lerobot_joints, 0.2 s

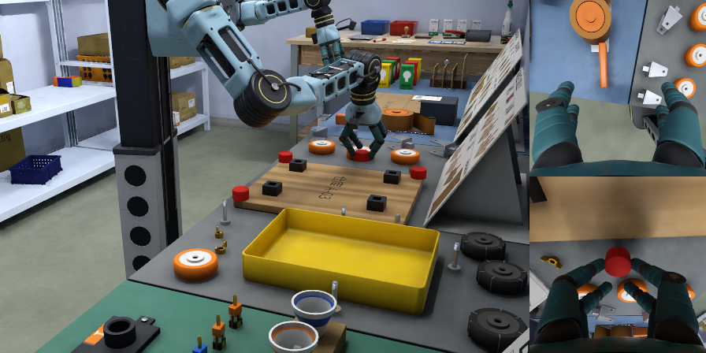R joints 35 17 -53 92 42 -87 -111, 457 -12 900, 8 24 -97, -96 29 -1, 30, tips 18 -23 131, 19 23 131, -19 16 129, -19 -16 129. L joints -33 62 35 131 69 -86 107, 382 381 1036, 30 -8 -95, -11 -99 5, 112, tips 19 66 131, 19 -66 131, -19 -66 131, -19 66 131. Torso joints 803. Base. Camera 389 -1394 1316, -12 93 -34, 99 13 -1
{"right_j1.pos": 34.6, "right_j2.pos": 16.8, "right_j3.pos": -52.6, "right_j4.pos": 92.2, "right_j5.pos": 42.2, "right_j6.pos": -87.1, "right_j7.pos": -111.2, "right_grip.pos": 27, "right_thumb_x.pos": 18.4, "right_thumb_y.pos": -22.5, "right_thumb_z.pos": 131.3, "right_index_x.pos": 18.6, "right_index_y.pos": 23.4, "right_index_z.pos": 131.2, "right_middle_x.pos": -18.6, "right_middle_y.pos": 16.4, "right_middle_z.pos": 129.5, "right_ring_x.pos": -18.6, "right_ring_y.pos": -16.1, "right_ring_z.pos": 129.4, "left_j1.pos": -33.2, "left_j2.pos": 62.5, "left_j3.pos": 35.0, "left_j4.pos": 130.6, "left_j5.pos": 69.0, "left_j6.pos": -85.5, "left_j7.pos": 106.7, "left_grip.pos": 100, "left_thumb_x.pos": 18.6, "left_thumb_y.pos": 66.0, "left_thumb_z.pos": 131.1, "left_index_x.pos": 18.6, "left_index_y.pos": -66.1, "left_index_z.pos": 131.0, "left_middle_x.pos": -18.6, "left_middle_y.pos": -66.1, "left_middle_z.pos": 131.0, "left_ring_x.pos": -18.6, "left_ring_y.pos": 66.0, "left_ring_z.pos": 131.1, "t1.pos": 802.6, "forward.pos": 0.0, "left.pos": 0.0, "turn_left.pos": 0.0}

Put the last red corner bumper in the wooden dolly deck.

{"right_j1.pos": 31.8, "right_j2.pos": 26.9, "right_j3.pos": -45.3, "right_j4.pos": 97.9, "right_j5.pos": 46.4, "right_j6.pos": -88.4, "right_j7.pos": -113.8, "right_grip.pos": 13, "right_thumb_x.pos": 18.4, "right_thumb_y.pos": -16.0, "right_thumb_z.pos": 129.8, "right_index_x.pos": 18.6, "right_index_y.pos": 12.9, "right_index_z.pos": 128.7, "right_middle_x.pos": -18.6, "right_middle_y.pos": 13.9, "right_middle_z.pos": 128.9, "right_ring_x.pos": -18.6, "right_ring_y.pos": -14.1, "right_ring_z.pos": 128.9, "left_j1.pos": -33.2, "left_j2.pos": 62.5, "left_j3.pos": 35.0, "left_j4.pos": 130.6, "left_j5.pos": 69.0, "left_j6.pos": -85.5, "left_j7.pos": 106.7, "left_grip.pos": 100, "left_thumb_x.pos": 18.6, "left_thumb_y.pos": 66.1, "left_thumb_z.pos": 131.0, "left_index_x.pos": 18.6, "left_index_y.pos": -66.1, "left_index_z.pos": 131.0, "left_middle_x.pos": -18.6, "left_middle_y.pos": -66.1, "left_middle_z.pos": 131.0, "left_ring_x.pos": -18.6, "left_ring_y.pos": 66.2, "left_ring_z.pos": 131.0, "t1.pos": 802.6, "forward.pos": 0.1, "left.pos": 0.0, "turn_left.pos": 0.0}
